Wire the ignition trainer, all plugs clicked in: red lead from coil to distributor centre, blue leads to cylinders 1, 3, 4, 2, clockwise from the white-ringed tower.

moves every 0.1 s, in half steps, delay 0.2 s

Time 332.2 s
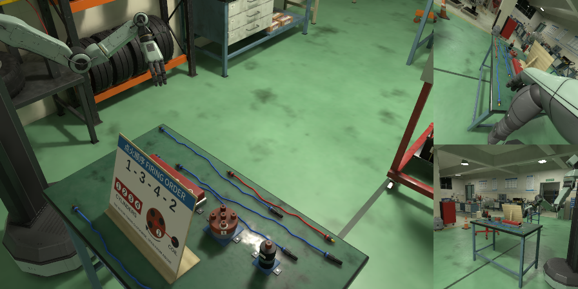C540 R430723650506600497534495406115t519487648i527625649m505626650r484626645e342695636

hold
Rm500498500
Ri497500500m500477498r500488501
Ri495500500m501448482r500451492
Ri493500499m502436455r502430465
Rm502455450r503442438
Rm502481465r503474446
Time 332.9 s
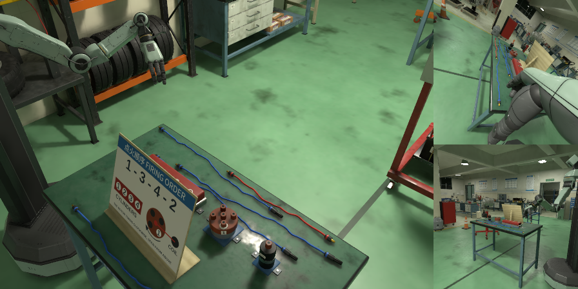C540 R430723650506600497534495406091t519487648i522623649m506571629r483575635e342695636

Rm501496487r501495471
Rm500499492
Ri500501500
R498500488499494496500t500503501i500497500
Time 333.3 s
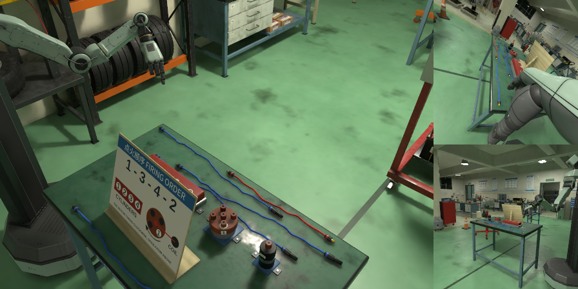C540 R430723650506600497534495406080t520487647i520621650m508553594r487548581e342695636

R495502470499486490500t500507501i500493500
R491504444496484493500t500510501i500491500
R489506422492484502500t500511500i500491500
R488508407490482507500t500510500i500490500
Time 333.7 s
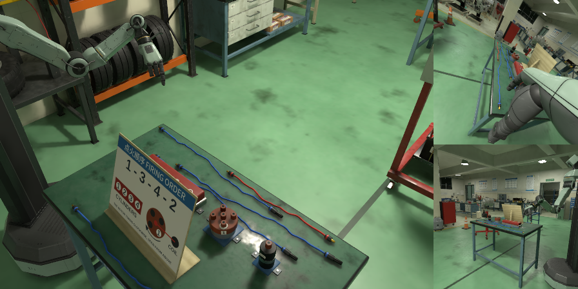C540 R429723643511599496541492409069t520494649i520613650m507552590r487548580e337701631

R487510402488482510500t500510500i500490500
R482510399486478510500t500510500i500489500
R477510398485472507500t500511500i500490500
R474514399485470505500t500511500i500489500
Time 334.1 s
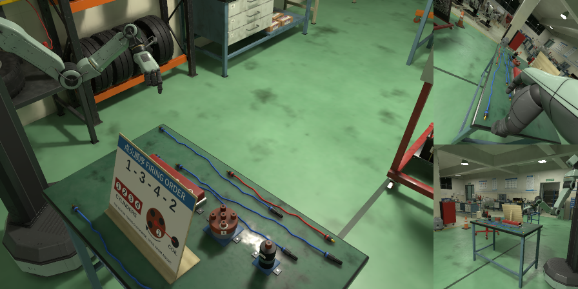C540 R426725622505599489555488418050t520507649i520600650m507552590r487548580e331709620

R470516401486468502500t500510500i500489500
R468516403486468502500t500510500i500494500
R466518408484468503500t500510500i500495500
R465518412484468503500t500501500i500496500r500500499
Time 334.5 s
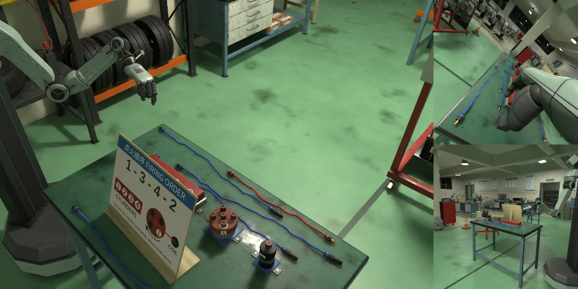C540 R420728599506598480574482435031t520520649i520588650m507552590r487548580e318718608

R461520414485466505500t500509498i501485497m500500497r500501497
R460520416485466505500t500501500i500498500m501500500r500500499
R458520419484468503500t500503500m500500501r500500501
R458518419486468502500t500506499i500496499m500501500r500499500
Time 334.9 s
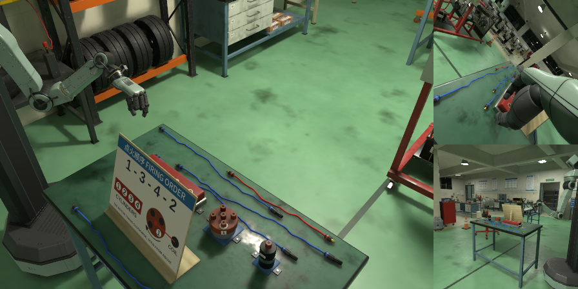C540 R412732579509595471589479459018t520528648i521578649m508552588r487549578e302724599

R457518421487466504500t500500501i499502500m500500501r500500501
R456520424485468505500t500499500
R456520425484470503500i499505501m500500501
R458516429486470502500
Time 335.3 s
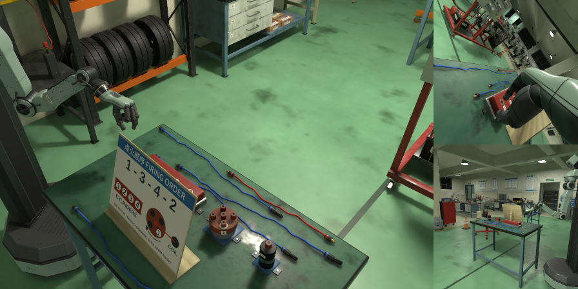C540 R403737561515592464597479486019t520529649i520582650m508552590r487548580e288726596

R457514434487472504500
R457516434487472504500
R457516436489472503500
R455516436489474503500
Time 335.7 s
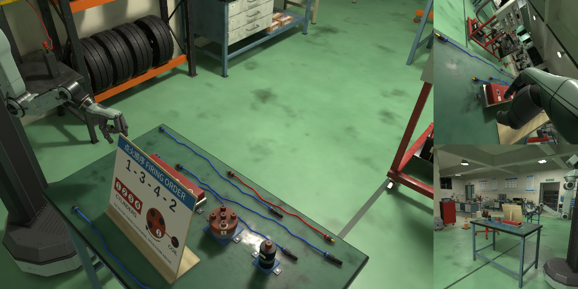C540 R393740546522588459598480510021t520528648i520584650m508553590r487548580e280726597

R454516437487474504500
R450516434487472506500
R447518430487472506500
R444520425487472506500
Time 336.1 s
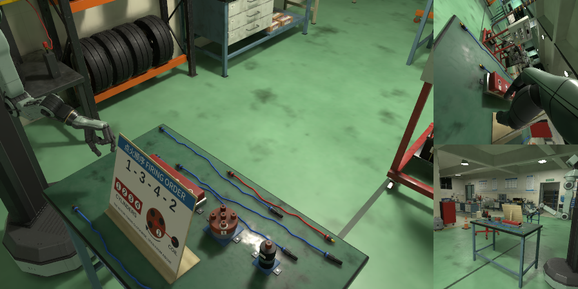C540 R383743531529585456593485532021t520528648i520584650m508553590r487548580e280726597

R438522421487470506500
R434524420487470506500
R432528420487472506500
R434530426489476505500
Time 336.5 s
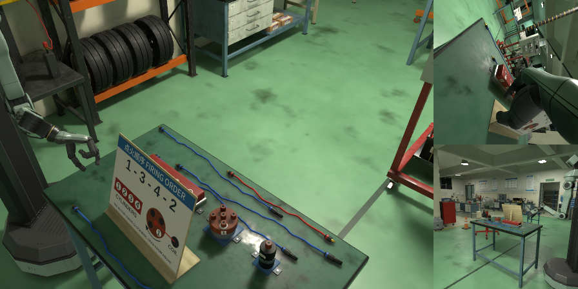C540 R370748514537582456584491554021t520528648i520584650m508553590r487548580e284726590

R439532431489478505500
R453538441491482505500
R466544452494486506500
R484546467495492506500
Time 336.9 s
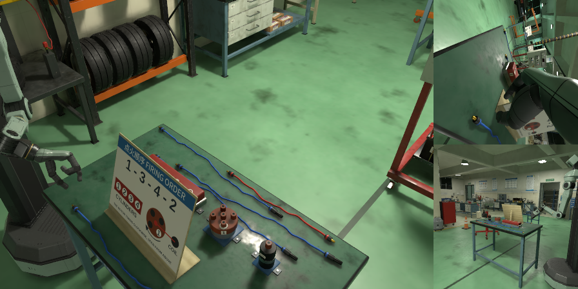C540 R357755499544579456573497568021t520528648i520584650m508553590r487548580e285724579

R500544479499496502500
R503532491
hold
hold
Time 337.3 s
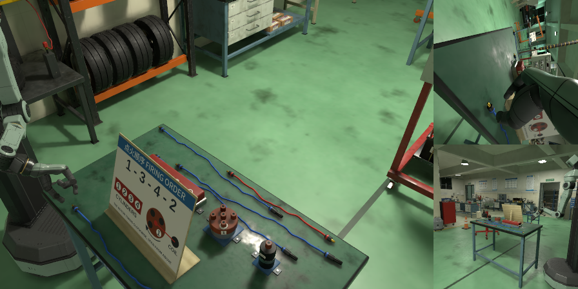C540 R356764493545579457570499572021t520528648i520584650m508553590r487548580e286723575

hold
R504504499i500501500
R514520490499502502500
R521536481499504502500t500499501
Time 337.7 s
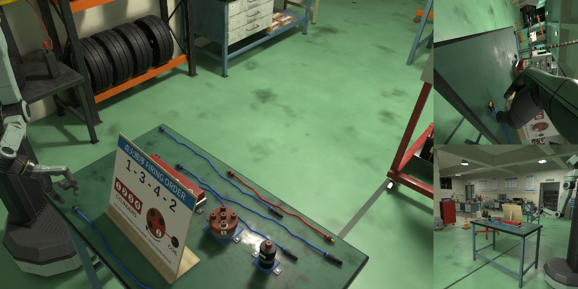C540 R356764493544579457570500571021t520528648i520584650m508553590r487548580e286723575

R518538484500504500500i500501500
R512532490t500501500i500499500
R506522494
R503516497
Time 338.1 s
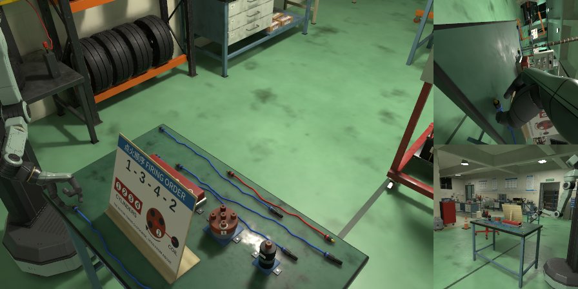C540 R360772490543579456572500570022t519527649i520585650m508553590r487548580e288723572

R502514499
R500514500
R500508500
hold
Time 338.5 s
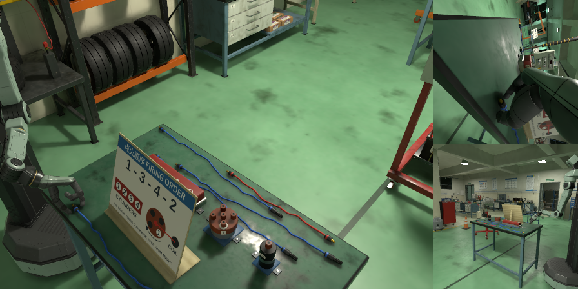C540 R360775489543579456571500570020t519529648i520584650m508553590r487548580e288722571

hold
Rt500502500i500497500
Rt500504500i500496500
hold
Rt501504500i501495500
Ri501494500
